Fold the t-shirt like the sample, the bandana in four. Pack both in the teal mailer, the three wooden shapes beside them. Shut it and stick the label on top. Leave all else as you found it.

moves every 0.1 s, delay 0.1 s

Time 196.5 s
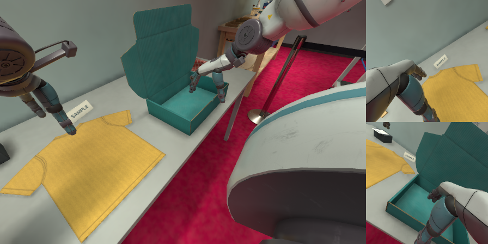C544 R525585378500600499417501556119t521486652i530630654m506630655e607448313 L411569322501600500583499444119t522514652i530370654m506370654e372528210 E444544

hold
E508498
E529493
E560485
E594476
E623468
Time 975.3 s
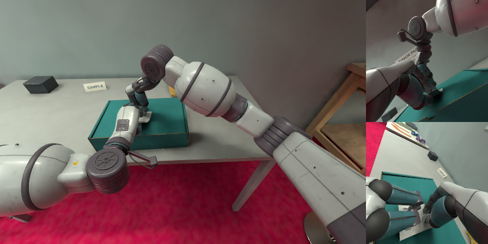C542 R454595372501600499418502558002t522546654i530569654m506569654e575583323 L457592353493564576506576436015t521461653i530425654m506425655e350561268 E495542

R501505500
Ri500502501
hold
Ri500502501
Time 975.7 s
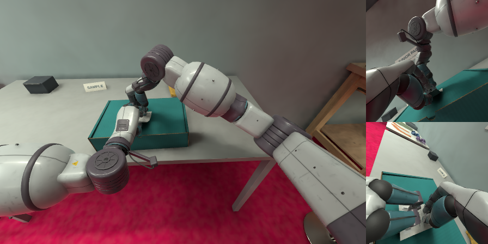C542 R454595372501600499418502558002t522547654i530569654m506570654e575583323 L457592353493564576506576436015t521460653i530425654m506425655e350561268 E495542

hold
Lt499501501
Ri500503501 L500501500
L500501499t499501500
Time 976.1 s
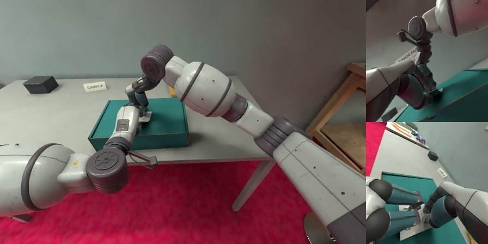C542 R454595372501600499418502558002t522547654i530569655m506570654e575583323 L457592353493564576506576436016t521461654i530425654m506425655e350561268 E495542

L500501498
L500500498t500500499
L500500497
L500500501
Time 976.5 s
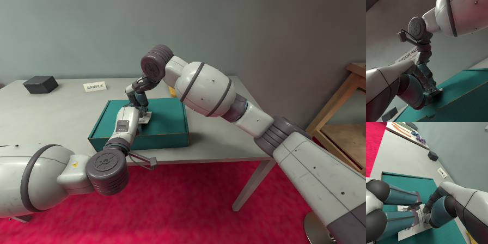C542 R454595371501600498418502558002t522547654i530569654m506569654e575583322 L457592352493564576506577436016t521461653i530425654m506425655e350561268 E495542

hold
hold
hold
Ri500504501
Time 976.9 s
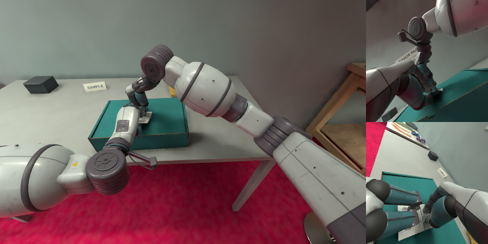C542 R454595372501600498418502558002t522547654i530569654m506569654e575583323 L457592353493564576506576436016t521461653i530425654m506425655e350561268 E495542

hold
R500506501m499501501 Lt501499500
R500508501
R501509501 L500500501
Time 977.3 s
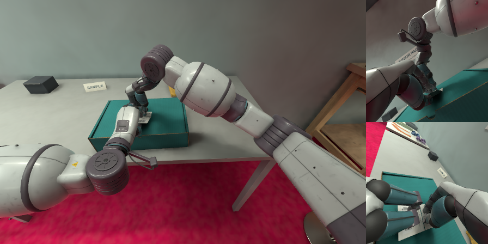C542 R454595372501600499418502558002t522546654i530569654m505569654e575583323 L457592353493564576506577436016t521461653i530425654m506425655e350561268 E495542

hold
Ri501505502m500502501
R501510501
hold
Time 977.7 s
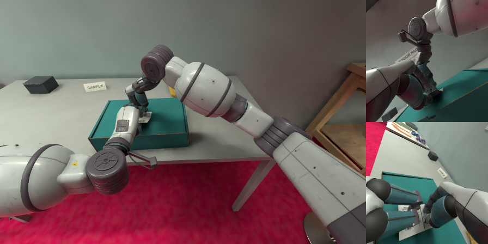C542 R454595372501600499418502558002t522547654i530569654m505569654e575583323 L457592353493564576506577436016t521461653i530425654m506425655e350561268 E495542

Rm500503501
Rt499499499
Ri500506501 Lt501500501
hold
hold
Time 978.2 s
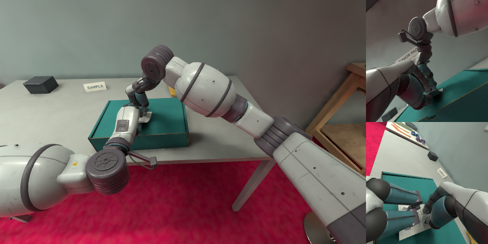C542 R454595372501600499418501558003t521546653i530569654m506570654e575583323 L457592353493564576506577436016t521461654i530425654m506425655e350561268 E495542

Ri500506502 Lt501500500
Rt500501501
Rm501502502
hold
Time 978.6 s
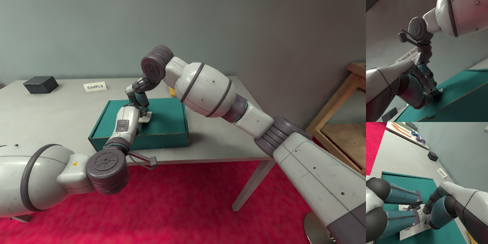C542 R454595372501600499418501558003t521546653i530569654m506570654e575583323 L457592353493564576506577436016t521461654i530425654m506425655e350561268 E495542

Rt501503499i500500501m500499500 L499501501t501501500
Rt501507498i500496499m500498499 L499501499
Rt501505498i500497499 L500501498t501501499
Rt500497501i500502501m500501501 L501501498
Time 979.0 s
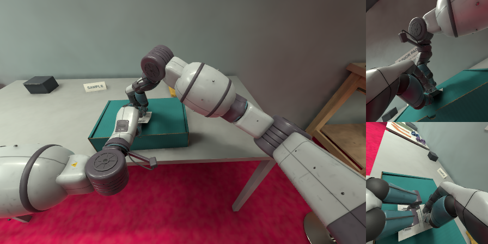C542 R454596372501600499418501558000t522551652i530567654m506568653e575583322 L457592352493564576506576436017t523462654i530425654m506425655e350561267 E495542

L501500497t499500500
Rt499495501i500504501 L500501497t499499500
Rt499496501i500504501m499502501 L500501498t499498500
Ri500504501 L500501499
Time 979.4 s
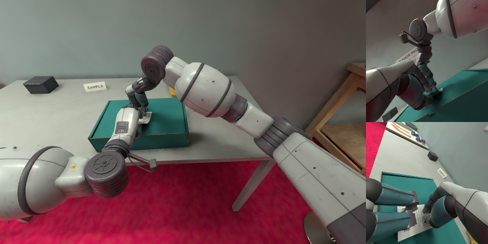C542 R454596372501600499418501558001t522547653i530568654m506569654e575583323 L457592351493564576506577436016t522461653i530425654m506425655e350562267 E495542

L500501499
Ri500505502m500502501 L500501498t500499500
Rt500496501 L500501498
L500501498
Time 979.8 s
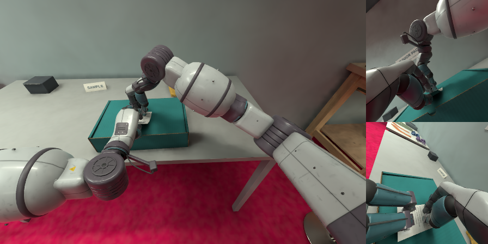C542 R454595372501600499418502558001t521547653i530568654m506569654e575583323 L457592350493564576506577436015t522460653i530425654m506425655e349562267 E495542

Rm500503501 L500501498
Ri500506501 L500501498
L500501499
Ri500506502 L500502499
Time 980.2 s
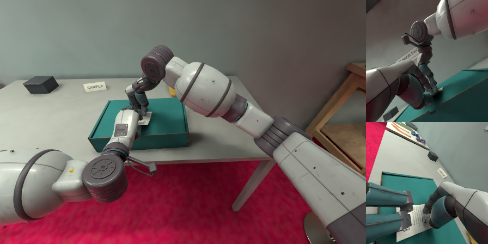C542 R454595372501600499418502558003t521546653i530569654m506570654e575583323 L457592348493564576506577436015t522460653i530425654m506425655e349563267 E495542

L500502499
Rm500502502
Ri501506502
Rt500499500i501507502
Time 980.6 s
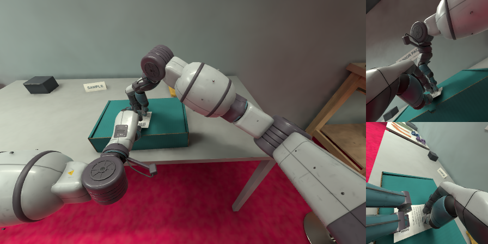C542 R454595372501600499418502558004t521545654i530569654m506570654e575583323 L457592348493564576506577436015t522460653i530425654m506425655e349563267 E495542

hold
hold
Rt499500500m500501502
Ri500508502 L500502502
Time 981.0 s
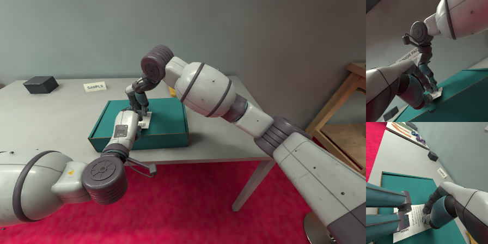C542 R454595372501600499418502558004t522545654i530569654m506570654e575583323 L457592348493564576506577436015t522460653i530425654m506425655e349563267 E495542

Rt499501500
hold
Rt500501499
Rt501501500m500502501
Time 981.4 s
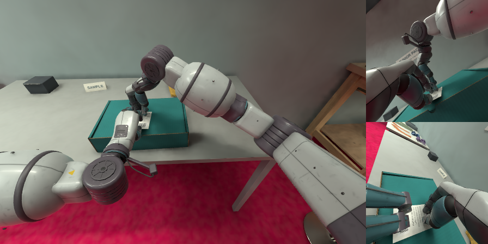C542 R454595372501600499418501557003t521546653i530570654m506569655e575583323 L457592348493564576506577436015t522460653i530425654m506425655e349563267 E495542

L499500502
L497495502499501500500
L493489503498502500500e492485492
L485487505497503500500e485479482
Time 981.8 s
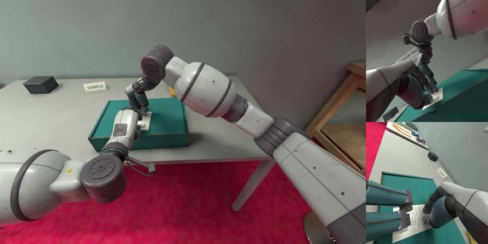C542 R454595372501600499418501557003t521546653i530570654m506570655e575583323 L456590348494565576505576435015t522460653i530425654m506425655e348560265 E495542

Rm499502501 L478489508496505500500e479476470
Ri500506502 L474492511496506500500
L472495512496505500500
L472498513496505499500
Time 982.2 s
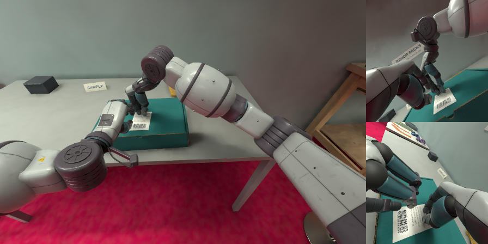C542 R454595372501600499418501558003t522546653i530570655m505570654e575583323 L447586352499569572500572431015t522460653i530425654m506425655e340552253 E495542

L472500514496505499500
L472500514496505499500
Rm500502501 L472502514496504500500
L472504513497504500500e492489476
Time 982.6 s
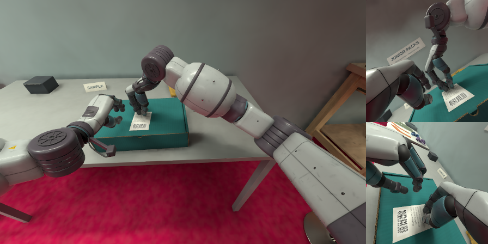C542 R454595372501600499418501558003t522546653i530570655m505570654e575583323 L436586357503573568496568427015t522460653i530425654m506425655e335548240 E495542

L473507513497504500500
Ri501505502 L473508514497504500500
Rm501502501 L475510513497503499500
R500511501 L479509511498502499500
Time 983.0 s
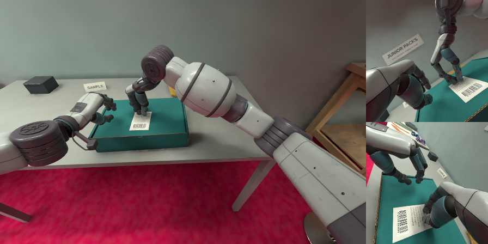C542 R454595372501600499418501558003t522546653i530570655m506570655e575583323 L425589362507576565492565425015t522460653i530425654m506425655e332545232 E495542

L486507508498502500500
Rm500502501 L493504505
L497502502
hold
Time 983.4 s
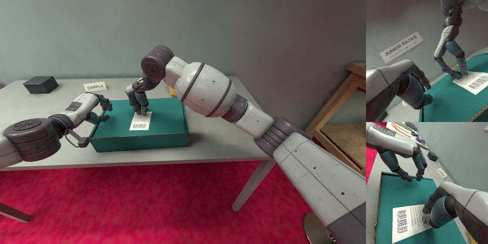C542 R454595372501600499418501558003t522546653i530569655m506570655e575583323 L421591363508577563491564424015t522460653i530425654m506425655e332545230 E495542

Ri500506502
Rm499502501
L500505501
Ri500507501 L500510501
L500512502
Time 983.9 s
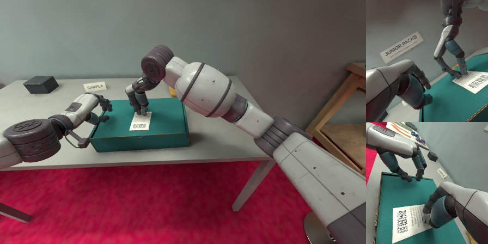C542 R454595372501600499418501558003t522546653i530569655m506570655e575583323 L421593363508577564491564424015t522460653i530425654m506425655e332545231 E495542

L500512502
R501510501 L500510502
Rm500501501 L499511501
hold
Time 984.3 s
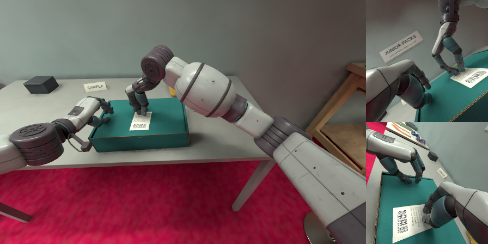C542 R454595372501600499418501558004t522546653i530570654m505571654e575583323 L421595363508577564491564424009t522454652i530425654m506425655e332546231 E495542

L499506503t499507502
R500511501 L500505504t499509503
L500506504t499510503
Ri500505502m500500501 Lt499511503
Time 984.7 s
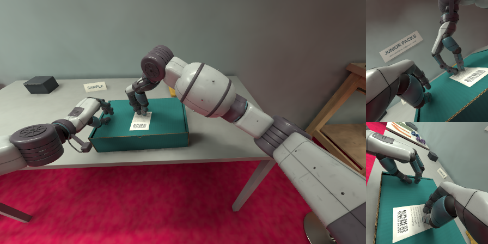C542 R454595372501600499418501558003t522546653i530570655m506570655e575583323 L421595363508577564491564424009t521454652i530425654m506425655e332547231 E495542

L499508504t499512503
Lt499513503
Ri501505502 Lt499515504
Lt499516504
Lt499517504
Rm501500500 Lt499518503
L499509503t500518503
Lt500519503
R503510501 Lt500520503
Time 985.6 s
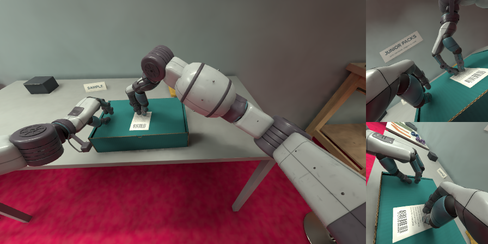C542 R454595372501600499418501558003t522546653i530570655m507570655e575583323 L421595363508576564491564424010t521455652i530425654m506425655e332547231 E495542

R505508500i500505501 L499508503t499521503
R508508500i500504501m499500500 Lt499522504
R511508499i500501500
R512507497 L500507502t499522504
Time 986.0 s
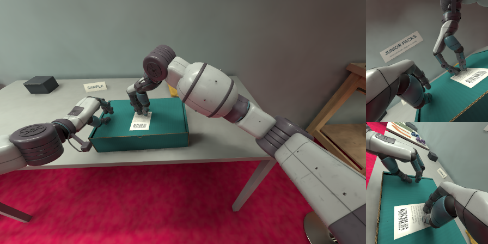C542 R456595371501600499418501558006t522546653i530575656m506570655e577584322 L421595363508576564491565424011t522456652i530425654m506425655e332547231 E495542

R510508494i499496499 Lt498523503
R507507492i499495499 Lt498523503
R505507491i499494498
R503507490i500494498 L499508501t498523503
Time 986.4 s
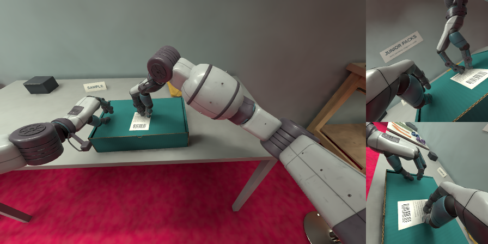C542 R459595368501600499418501558005t522546654i530574656m506570655e580584321 L421594363508576564491565424013t522458653i530425654m506425655e332546231 E495542

R502506489i500495498 L499507501
R501505489i500497499
R501505489
R500505489t500499500 Lt498523502
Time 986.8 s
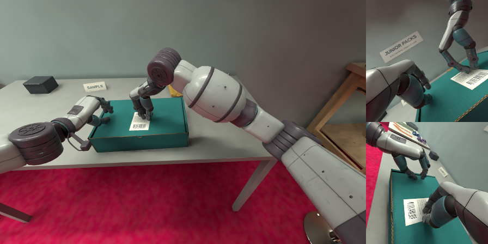C542 R460596363502600499418502558001t521547653i529568654m506569654e582586320 L421594363508576564491565424014t522459653i530425654m506425655e332546231 E495542

R500506489i500501501 L499507501
R500506488i500502501
R500506488 L499507500
R500506488i501503501
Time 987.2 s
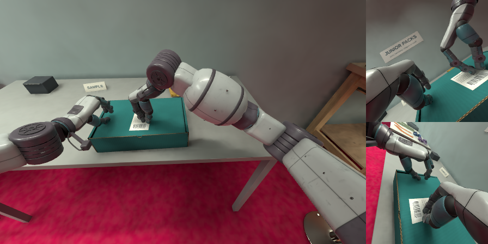C542 R460596359501600499418502558002t521546653i529568654m506569654e583586319 L421594364508576564491565424015t522460653i530425654m506425655e332546231 E495542

R500506488 Lt498521503
R500506488m501501501 Lt498520503
R500506489
R500506491i500502501 L499507500
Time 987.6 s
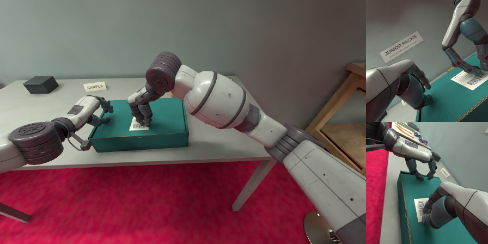C542 R460596354501600499418502558003t521546653i530569655m506569655e584588318 L421594364508576564491565424015t522461653i530425654m506425655e332546231 E495542

R500506493 Lt498519502
Ri500502500
Rm499501500 Lt498518502
hold
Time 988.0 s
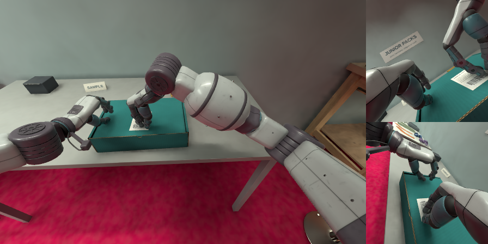C542 R461596352501600499418502558003t521546653i530570654m506570655e584588318 L421594364508576564491565424016t522461653i530425654m506425655e332546231 E495542

Lt498517502
hold
R498506499 Lt497516502
R495506498i500501501
R492505496
R489505496m500502501 Lt498515503
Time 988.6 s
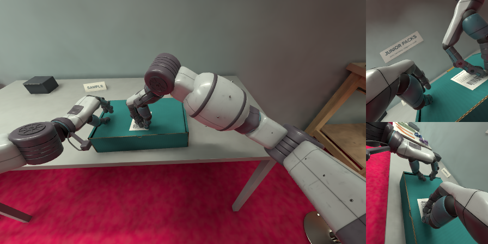C542 R459596352501600499418502558002t521546653i530568654m506569654e583588318 L421594364508576564491565424015t521460653i530425654m506425655e332546231 E495542

R487505498
R487505499i501505502
R487506499 Lt498515502
R488506500i501506502 Lt498515502
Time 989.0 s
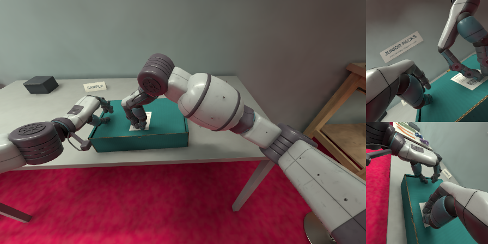C542 R455596351502600499418502558001t521546653i530567654m506569654e578588320 L421594364508576564491565424015t521460654i530425654m506425655e332546231 E495542

R489506503 Lt498514502
R491506506i500508502m500503502
R494506509 L499508501
R496506512i500509503
